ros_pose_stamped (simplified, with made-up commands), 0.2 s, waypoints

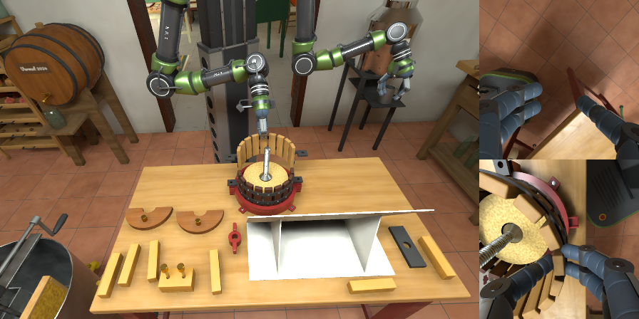R 289 -96 193, 13 2 -99, -86 50 -10, 6, tips 0 -12 144, 12 11 146, -12 11 146. L 382 499 214, 0 0 -100, 100 8 0, 40, tips 0 29 146, 12 -27 147, -12 -28 147. Base. Camera 858 -521 730, -64 36 -68, 52 85 -3
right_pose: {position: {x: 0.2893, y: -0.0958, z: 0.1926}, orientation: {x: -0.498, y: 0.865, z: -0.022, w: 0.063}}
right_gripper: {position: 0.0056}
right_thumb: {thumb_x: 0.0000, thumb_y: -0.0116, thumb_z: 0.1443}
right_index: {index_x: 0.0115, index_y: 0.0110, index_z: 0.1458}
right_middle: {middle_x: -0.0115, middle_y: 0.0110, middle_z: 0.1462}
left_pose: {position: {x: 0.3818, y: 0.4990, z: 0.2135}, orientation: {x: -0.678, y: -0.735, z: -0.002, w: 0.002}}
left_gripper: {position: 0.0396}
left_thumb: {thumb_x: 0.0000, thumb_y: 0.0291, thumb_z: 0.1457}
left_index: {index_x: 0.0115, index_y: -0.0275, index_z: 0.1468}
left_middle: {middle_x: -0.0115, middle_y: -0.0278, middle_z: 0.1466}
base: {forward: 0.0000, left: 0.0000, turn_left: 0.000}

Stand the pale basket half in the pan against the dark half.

right_pose: {position: {x: 0.2898, y: -0.0956, z: 0.1928}, orientation: {x: -0.498, y: 0.865, z: -0.025, w: 0.061}}
right_gripper: {position: 0.0000}
right_thumb: {thumb_x: 0.0000, thumb_y: 0.0128, thumb_z: 0.1304}
right_index: {index_x: 0.0115, index_y: -0.0088, index_z: 0.1366}
right_middle: {middle_x: -0.0115, middle_y: -0.0099, middle_z: 0.1358}
left_pose: {position: {x: 0.3818, y: 0.4992, z: 0.2134}, orientation: {x: -0.678, y: -0.735, z: -0.002, w: 0.001}}
left_gripper: {position: 0.0400}
left_thumb: {thumb_x: 0.0000, thumb_y: 0.0293, thumb_z: 0.1457}
left_index: {index_x: 0.0115, index_y: -0.0278, index_z: 0.1469}
left_middle: {middle_x: -0.0115, middle_y: -0.0277, middle_z: 0.1467}
base: {forward: 0.0001, left: 0.0001, turn_left: 0.000}
